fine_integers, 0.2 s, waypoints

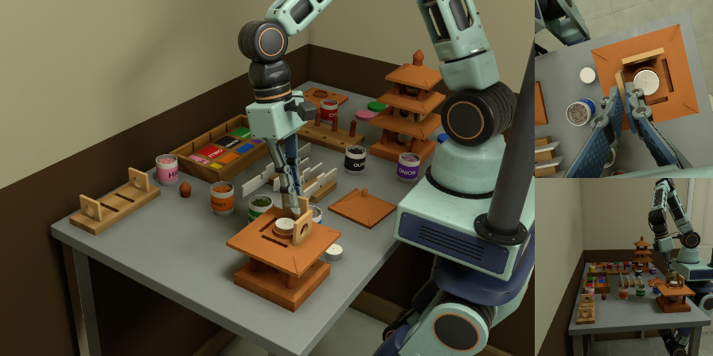R 254 284 167, -28 1 -96, 1 100 1, 6. Base. Camera -215 1094 748, 47 -72 -51, -83 -56 4
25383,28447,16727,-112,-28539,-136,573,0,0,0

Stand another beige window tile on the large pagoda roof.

25582,28463,16527,-116,-28536,-144,0,-7,16,0
